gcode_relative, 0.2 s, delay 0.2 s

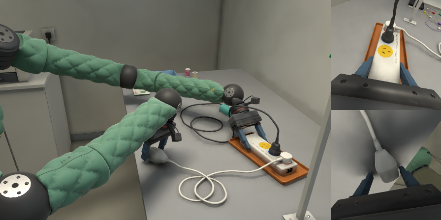R 652 291 23, -26 -1 -97, -33 -94 10, 74. L 979 476 23, 57 -55 -61, -70 -72 0, 68. Camera 1001 -460 610, -33 83 -46, 93 37 0

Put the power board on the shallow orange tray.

T1 G91 G1 X6.5 Y0.2 Z25.3
T2 G91 G1 X0.0 Y0.0 Z0.0 A0.0 B0.0 C0.0 S57.3
